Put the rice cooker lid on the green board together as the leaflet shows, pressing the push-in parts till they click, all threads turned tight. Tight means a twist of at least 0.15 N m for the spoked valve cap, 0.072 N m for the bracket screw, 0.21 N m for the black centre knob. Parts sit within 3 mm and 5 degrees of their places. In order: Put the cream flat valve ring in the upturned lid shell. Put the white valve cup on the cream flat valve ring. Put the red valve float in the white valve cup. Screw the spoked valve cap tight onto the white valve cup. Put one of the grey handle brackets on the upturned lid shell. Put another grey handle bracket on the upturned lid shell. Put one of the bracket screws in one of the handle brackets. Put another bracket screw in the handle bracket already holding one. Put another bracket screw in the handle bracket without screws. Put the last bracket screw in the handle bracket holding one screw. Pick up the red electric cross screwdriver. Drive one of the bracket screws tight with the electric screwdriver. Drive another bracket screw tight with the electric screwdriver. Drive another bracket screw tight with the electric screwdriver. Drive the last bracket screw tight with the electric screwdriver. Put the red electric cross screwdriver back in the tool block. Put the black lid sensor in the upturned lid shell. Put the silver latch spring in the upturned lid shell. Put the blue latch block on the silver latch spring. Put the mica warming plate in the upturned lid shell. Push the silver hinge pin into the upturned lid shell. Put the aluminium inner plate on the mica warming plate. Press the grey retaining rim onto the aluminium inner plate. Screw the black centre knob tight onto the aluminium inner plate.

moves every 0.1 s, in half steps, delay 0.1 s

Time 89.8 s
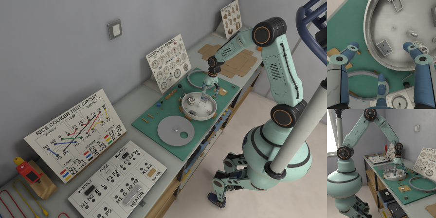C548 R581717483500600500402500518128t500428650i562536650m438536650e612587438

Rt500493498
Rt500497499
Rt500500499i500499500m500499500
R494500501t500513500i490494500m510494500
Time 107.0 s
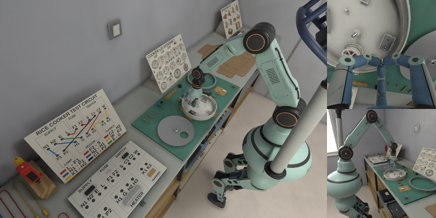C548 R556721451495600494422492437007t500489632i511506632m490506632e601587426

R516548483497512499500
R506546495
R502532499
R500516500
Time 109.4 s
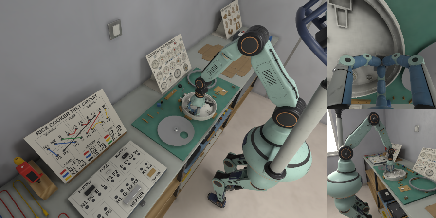C548 R557732449495600494419492442007t500489632i511505633m490505632e595593429

Ri499500499m501500500
Ri499500500m501500500
Rt500499500i501501500m499501500
Rt500498500i502501500m498501500
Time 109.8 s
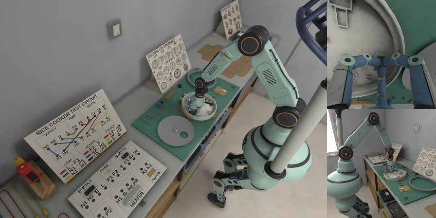C548 R558732449495600494419492442007t500489632i511506633m490506632e595593430

hold
hold
hold
hold
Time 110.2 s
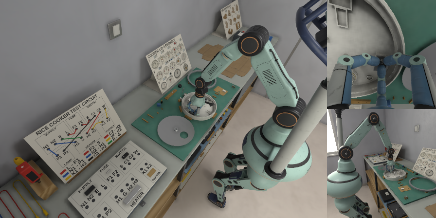C548 R558732449495600494419492442010t500487632i512506632m489506632e595593429

hold
R500498500m499500500
R500488500m498500501
R500472500m499500500
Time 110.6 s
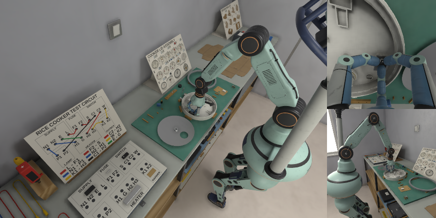C548 R557731449495600494419492442011t500487632i512506632m488506632e596592429

R496448505500502500500t500499500
R489434517501506497500t500497500i502501500m498502500
R468448546501514497500
R445470576501522497500
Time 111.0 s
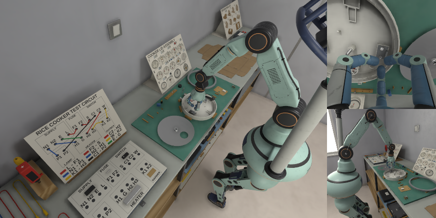C548 R554719453495600495416493446015t500485632i514507632m487507632e600587427

R432490594502526495500i500501500
R430498599502528495500
R428500600503528496500
R428500600505528497500
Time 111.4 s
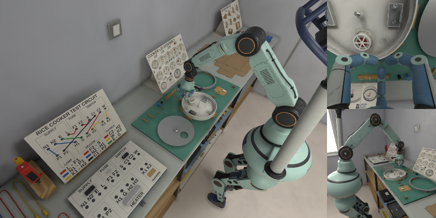C548 R539717475498600496407497464016t500484632i514508633m486508632e593599436

R428502600505528497500
R432506596504528498500
R445522576504522498500
R463540551504514500500
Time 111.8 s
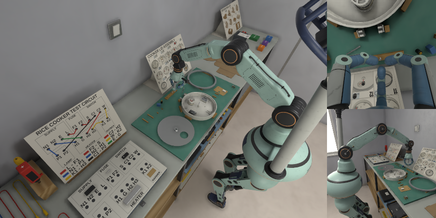C548 R524721496501600498401501485016t500484632i514508633m486508632e585620445

R479542529503508501500
R492532511
R498518501
hold
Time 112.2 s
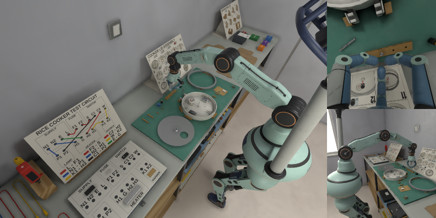C548 R522727498501600499401501487016t500484632i514508633m486508632e583629448

hold
hold
R500510500503500501500
R501520502
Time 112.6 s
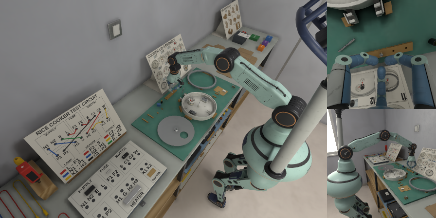C548 R522727498500600500401500487016t500484632i514508633m486508632e583629448

R498528501
R498530501
R500530500
R500524500
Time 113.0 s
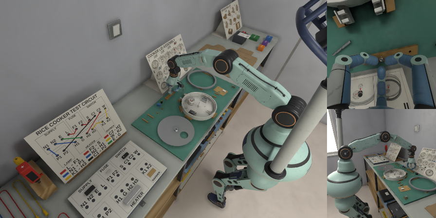C548 R522734498500600500401500487016t500484632i514508633m486508632e582633448

R500512500
hold
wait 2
Rt500505500i496497500m504498500
hold
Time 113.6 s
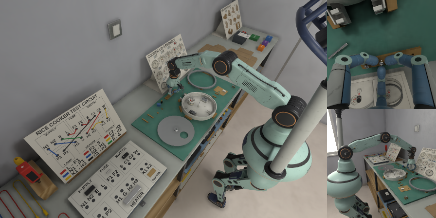C548 R522735498500600500401500487016t500484632i514508633m486508632e582633448

Ri496497500
Rt500504501i495498500m504498501
Rt500504501i495498500
Rt500500499i498499499m501499499
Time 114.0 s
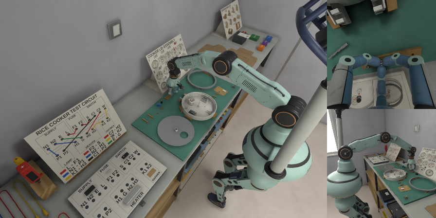C548 R522735498500600500401500487006t500490633i509505634m490506634e582633448

hold
hold
hold
Ri500500499
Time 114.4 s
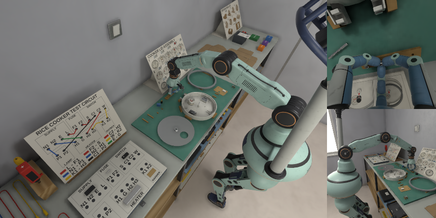C548 R522735498500600500401500487007t500488632i509505633m489506632e582633448

hold
R500494500
R500482500
R500468500
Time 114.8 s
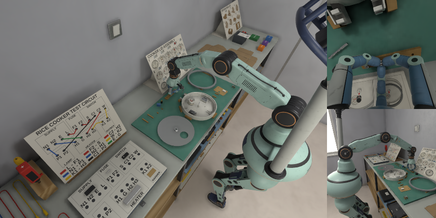C548 R522734498500600500401500487007t500489632i510505632m489506632e582632448

R500460500
R502456499
R508456498m501500499
R520460494
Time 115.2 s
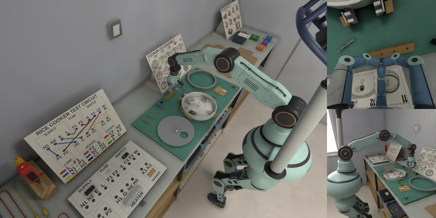C548 R522725498500600501401500487007t500489632i510505632m490506632e584626447

R537466488
R560476480502498499500
R586488471504498495500
R607498463504498495500
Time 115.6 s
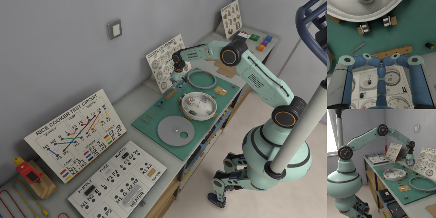C548 R533719495500600502401501486007t500489632i510505632m490506632e590610444

R616500463504498495500i499499499
R619500461504498495500
R619502461503498494500
R616504463i499499500
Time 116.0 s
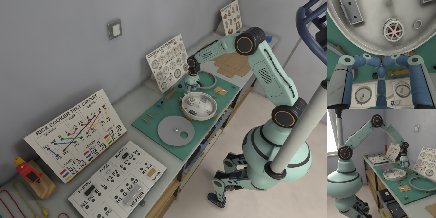C548 R559719487503600506401503485007t500489632i510505632m490506632e602594438

R604508466503498496500
R583522473503498496500
R552540482502500495500
R523546493
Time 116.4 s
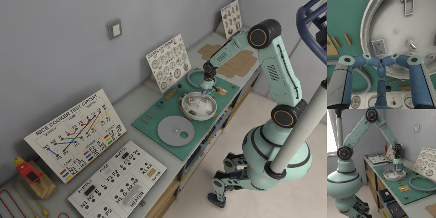C548 R580724480505600508402506484007t500489632i510505633m490506632e607589437

R508540498
R502528499500500500500i499500499
R500512500
hold
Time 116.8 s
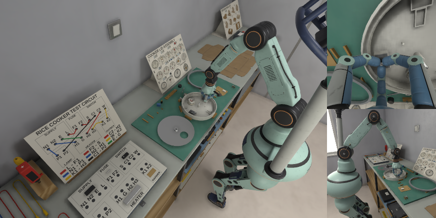C548 R581730480505600508402507484007t500489632i510505633m490506632e605593440

hold
hold
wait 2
R499502498
R499504498
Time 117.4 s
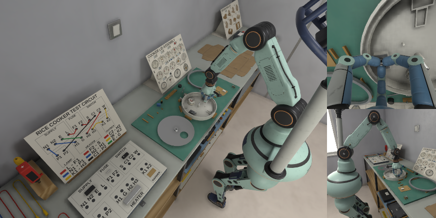C548 R581731479506600508402507484007t500489632i510505632m490506632e605593440

hold
Rm501499500
hold
hold
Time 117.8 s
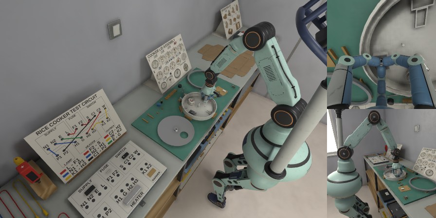C548 R581731479506600508402507484007t500489632i510505632m490506632e605593440

hold
hold
hold
R497500499
R496500500
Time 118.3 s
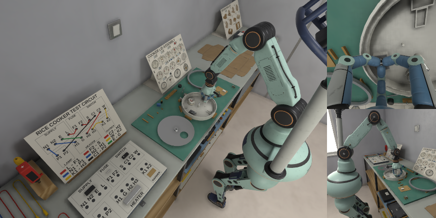C548 R581731479506600508402507484007t500489632i510505632m490506633e605593440

Rm501499499
hold
hold
hold
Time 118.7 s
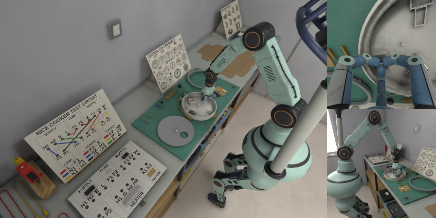C548 R580731479506600508402507484007t500489632i510505632m490505632e605593440

Rm501500499
hold
hold
R500504500
